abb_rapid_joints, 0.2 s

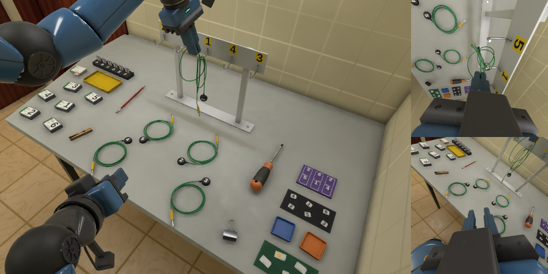R joints -54 -17 120 -19 -48 -9, 375 96 974, 67 51 -54, 74 -51 43, 22. L joints 2 47 65 10 -98 92, 734 202 1073, 24 -17 -96, 97 4 24, 2. Torso joints 757. Camera 269 -224 1424, 52 42 -74, 65 -76 2
T_ROB_R: MoveAbsJ [-53.6,-17.3,119.5,-18.6,-47.7,-9.2], vmax, fine, tool0;
T_ROB_R: g_MoveTo 22.0;
T_ROB_L: MoveAbsJ [2.2,47.3,64.6,10.2,-97.8,91.6], vmax, fine, tool0;
T_ROB_L: g_MoveTo 1.7;
Set_torso [757.2];

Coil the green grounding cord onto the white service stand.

T_ROB_L: MoveAbsJ [2.4,50.4,58.6,10.1,-94.8,90.9], vmax, fine, tool0;
T_ROB_L: g_MoveTo 3.5;
